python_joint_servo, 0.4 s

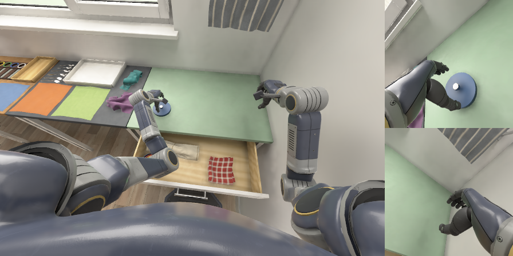R joints 49 35 -48 116 20 -84 15, 526 -243 1068, 26 0 -97, 97 0 26, 60, tips 15 9 124, 21 84 125, 4 84 125, -12 84 122, -27 87 109. L joints -25 32 56 79 -2 -59 -36, 603 272 875, 13 0 -99, -99 1 -13, 93, tips 15 4 124, 21 -103 125, 4 -105 125, -12 -107 122, -28 -105 102. Torso joints 652. Base. Head 7 60. Camera 100 7 1496, 49 6 -87, 12 -99 0
right.servo_j([0.854, 0.609, -0.838, 2.017, 0.352, -1.472, 0.257])
right.gripper.move(0.060)
right.move_thumb(0.015, 0.009, 0.124)
right.move_index(0.021, 0.084, 0.125)
right.move_middle(0.004, 0.084, 0.125)
right.move_ring(-0.012, 0.084, 0.122)
right.move_little(-0.027, 0.087, 0.109)
left.servo_j([-0.439, 0.562, 0.985, 1.372, -0.036, -1.026, -0.630])
left.gripper.move(0.093)
left.move_thumb(0.015, 0.004, 0.124)
left.move_index(0.021, -0.103, 0.125)
left.move_middle(0.004, -0.105, 0.125)
left.move_ring(-0.012, -0.107, 0.122)
left.move_little(-0.028, -0.105, 0.102)
torso.move(0.652)
base.move(0.000, 0.000, 0.000)
head.move(0.119, 1.049)

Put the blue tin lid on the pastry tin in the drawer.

right.move_index(0.021, 0.085, 0.125)
right.move_middle(0.004, 0.085, 0.125)
right.move_ring(-0.012, 0.085, 0.122)
left.servo_j([-0.429, 0.574, 0.978, 1.348, -0.042, -1.007, -0.630])
left.gripper.move(0.096)
left.move_thumb(0.015, 0.012, 0.123)
left.move_index(0.021, -0.106, 0.124)
left.move_middle(0.004, -0.106, 0.125)
